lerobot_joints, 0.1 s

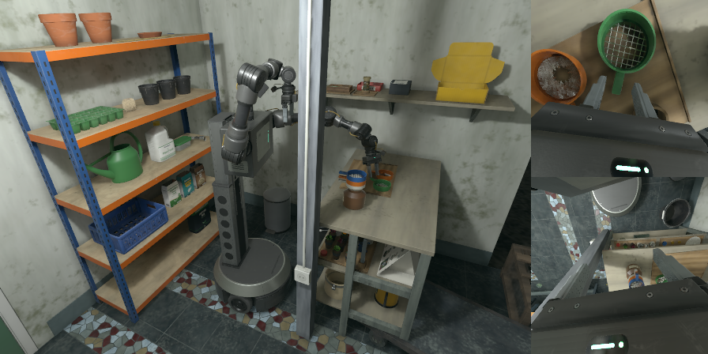R joints 161 7 -95 103 -68 69 -162, 285 -20 504, 0 0 -100, 0 100 0, 110. L joints 95 20 -128 45 -43 32 -93, 747 288 69, 24 -24 -94, -70 -71 0, 46. Torso joints 717. Base. Camera 691 -1516 969, -30 83 -47, 95 32 -4
{"right_j1.pos": 161.4, "right_j2.pos": 7.0, "right_j3.pos": -95.2, "right_j4.pos": 103.1, "right_j5.pos": -68.2, "right_j6.pos": 69.3, "right_j7.pos": -162.4, "right_grip.pos": 100, "left_j1.pos": 95.3, "left_j2.pos": 19.9, "left_j3.pos": -128.4, "left_j4.pos": 45.3, "left_j5.pos": -42.9, "left_j6.pos": 32.0, "left_j7.pos": -92.7, "left_grip.pos": 42, "t1.pos": 717.1, "forward.pos": 0.0, "left.pos": 0.0, "turn_left.pos": 0.0}

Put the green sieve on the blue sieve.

{"right_j1.pos": 161.4, "right_j2.pos": 7.1, "right_j3.pos": -95.2, "right_j4.pos": 103.2, "right_j5.pos": -68.2, "right_j6.pos": 69.3, "right_j7.pos": -162.3, "right_grip.pos": 100, "left_j1.pos": 92.7, "left_j2.pos": 19.3, "left_j3.pos": -128.5, "left_j4.pos": 43.5, "left_j5.pos": -41.1, "left_j6.pos": 31.4, "left_j7.pos": -92.9, "left_grip.pos": 42, "t1.pos": 717.2, "forward.pos": 0.2, "left.pos": 0.0, "turn_left.pos": 0.0}
